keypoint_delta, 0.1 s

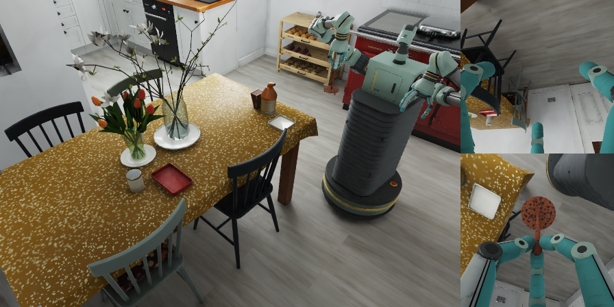R 553 794 1659, 0 100 0, 70 0 -71, 7, tips 0 -11 146, 10 6 145, -10 6 145. L 817 848 1294, -35 91 -21, 84 21 -50, 115, tips 0 66 147, 57 -33 146, -57 -33 146. Base. Camera 1205, -2 65 76, 100 2 0

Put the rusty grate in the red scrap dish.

R499500502506500495496500505t500509495i488493493m512493493 L499499502505501498497500502t500500500i500500499m500500500 B500526495
